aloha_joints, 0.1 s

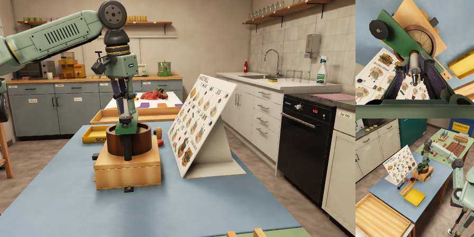R joints 75 111 -74 72 -68 104 148, 704 -306 198, 11 9 -99, -60 80 1, 20. Torso joints 596. Base. Camera 661 -1011 337, 25 94 -25, 96 -27 -1
[1.314, 1.944, -1.293, 1.262, -1.191, 1.818, 2.582, 0.16, 0.596, 0.000, 0.000, 0.000]

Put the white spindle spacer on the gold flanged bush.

[1.316, 1.944, -1.293, 1.264, -1.191, 1.818, 2.581, 0.28, 0.596, 0.000, 0.000, 0.000]
